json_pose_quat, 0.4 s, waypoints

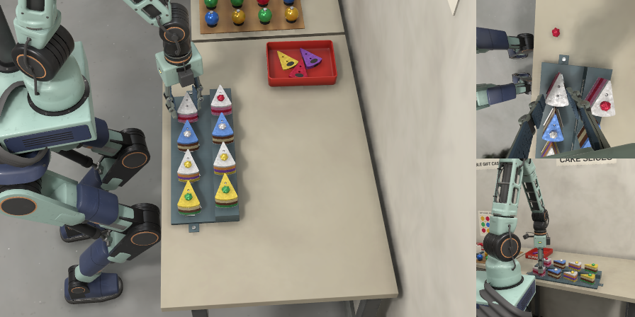R 326 -63 54, 1 0 -100, 98 21 1, 50. Base. Camera 248 -1153 1365, 11 56 -82, 98 -21 -2
{"arm": {"position": [0.326, -0.063, 0.054], "rotation": [0.001, 0.630, 0.777, 0.003], "gripper": 0.050}, "base": [0.000, 0.000, 0.000]}

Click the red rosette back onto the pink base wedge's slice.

{"arm": {"position": [0.326, -0.063, 0.058], "gripper": 0.061}}
